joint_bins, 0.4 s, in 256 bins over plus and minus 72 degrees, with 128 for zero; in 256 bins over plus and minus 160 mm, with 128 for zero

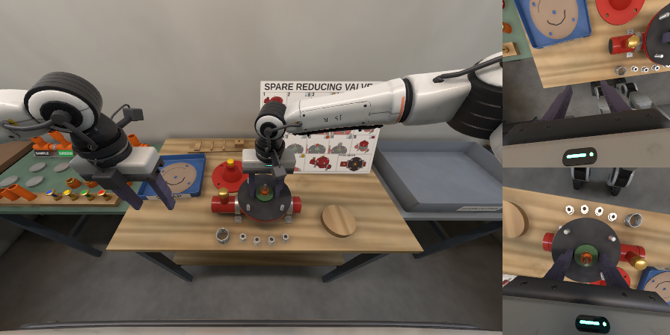R joints 101 16 -112 94 -80 71 74, 446 -43 115, 0 0 -100, 0 100 0, 65. L joints 97 61 -90 126 -84 93 -115, 359 239 197, 0 0 -100, 0 -100 0, 71. Torso joints 396. Base. Head 0 48. Camera 149 0 563, 67 0 -74, 0 -100 0

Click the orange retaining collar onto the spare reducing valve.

130 129 130 128 130 130 128 130 128 128 128 128 128 128 128 142 128 128 128 128 128 128
